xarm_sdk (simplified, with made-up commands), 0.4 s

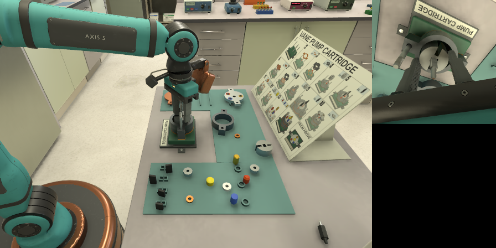R 587 158 84, 0 0 -100, -59 81 0, 47. Camera 609 -406 496, -1 78 -63, 100 0 -1
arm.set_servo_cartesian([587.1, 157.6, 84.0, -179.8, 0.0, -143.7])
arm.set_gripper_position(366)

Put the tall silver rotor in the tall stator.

arm.set_servo_cartesian([586.5, 157.1, 74.9, -179.8, 0.0, -143.7])
arm.set_gripper_position(303)
